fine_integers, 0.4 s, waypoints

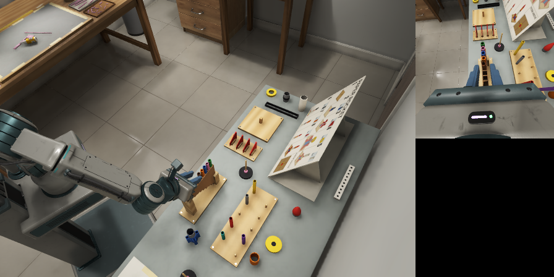R 465 -362 957, 70 25 -67, 34 -94 0, 24. Base. Camera 336 -794 1785, 25 52 -81, 82 -56 -11
46498,-36172,95715,-27151,-4757,-11995,2391,0,0,0

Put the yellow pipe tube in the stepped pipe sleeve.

51147,-40362,96024,-27854,-3060,-12299,2391,13,0,-3
